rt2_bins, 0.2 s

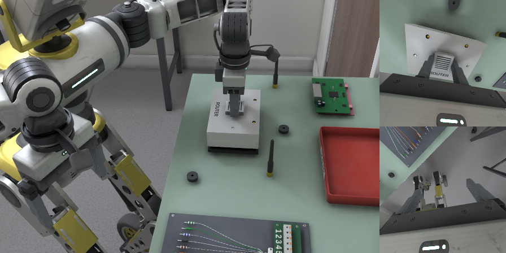R 301 -221 213, 0 0 -100, 0 -100 0, 110. L 333 242 83, 0 0 -100, 43 -90 0, 44. Base. Camera 733 -459 725, -46 60 -66, 82 56 -7

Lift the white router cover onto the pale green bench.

0 128 128 128 128 128 128 0 128 128 147 128 128 128 177 128 128 128
